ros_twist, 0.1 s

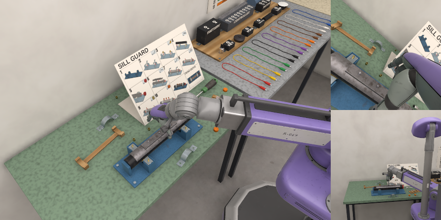R 583 323 128, 2 1 -100, 100 -4 2, 65, tips 15 -9 122, 16 103 119, 6 37 90, -8 32 78, -18 32 70. Base. Camera 148 755 929, 45 -48 -75, -75 -66 -2

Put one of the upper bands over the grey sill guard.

twist: {linear: {x: 0.026, y: 0.012, z: 0.001}, angular: {x: 0.00, y: 0.00, z: 0.00}}
gripper: {position: 0.062}
thumb: {thumb_x: 0.000, thumb_y: 0.037, thumb_z: 0.002}
index: {index_x: 0.001, index_y: -0.023, index_z: 0.002}
middle: {middle_x: 0.000, middle_y: 0.000, middle_z: 0.000}
ring: {ring_x: 0.000, ring_y: 0.000, ring_z: 0.000}
little: {little_x: 0.000, little_y: 0.000, little_z: 0.000}
cmd_vel: {linear: {x: 0.000, y: 0.000}, angular: {z: 0.00}}
